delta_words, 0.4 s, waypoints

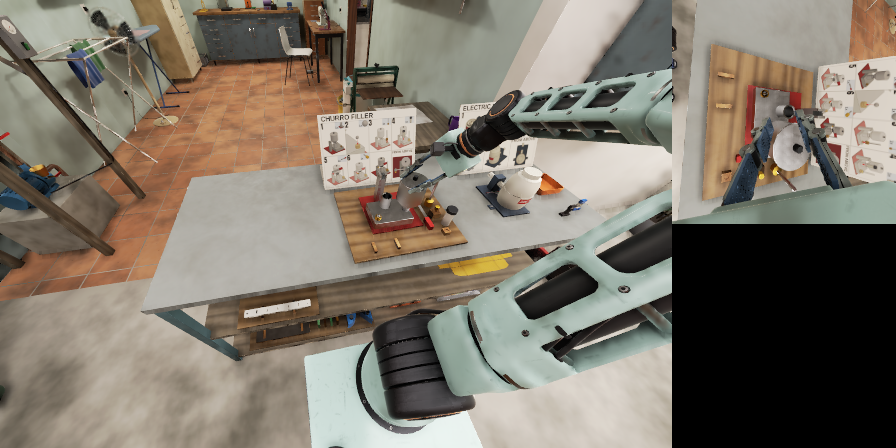R 228 425 541, -40 84 36, -46 -53 72, 40. Base. Camera 656, 0 75 66, 100 0 0

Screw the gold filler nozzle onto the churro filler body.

R right 63 up 15 away 41 tipaway 6 ccw 34 tipright 19 open 6 B500500500
